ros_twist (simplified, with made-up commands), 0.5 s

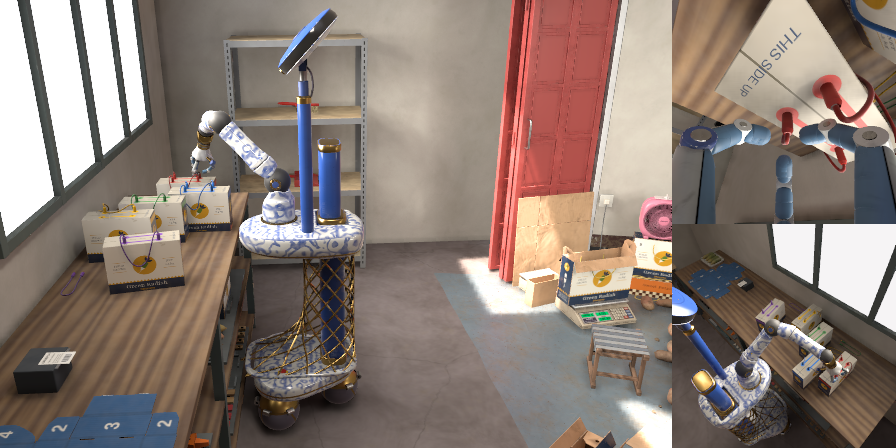R 459 -428 216, 27 -28 -92, 95 25 20, 33, tips 0 -24 133, 22 13 133, -20 12 133. Base. Camera -34 2440 1039, -6 -93 -36, -100 7 -1

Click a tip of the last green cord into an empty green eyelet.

twist: {linear: {x: -0.002, y: 0.000, z: 0.083}, angular: {x: 0.00, y: 0.00, z: 0.00}}
gripper: {position: 0.031}
thumb: {thumb_x: 0.000, thumb_y: 0.000, thumb_z: 0.000}
index: {index_x: -0.006, index_y: -0.002, index_z: 0.000}
middle: {middle_x: 0.000, middle_y: 0.000, middle_z: 0.000}
cmd_vel: {linear: {x: 0.000, y: 0.000}, angular: {z: 0.000}}
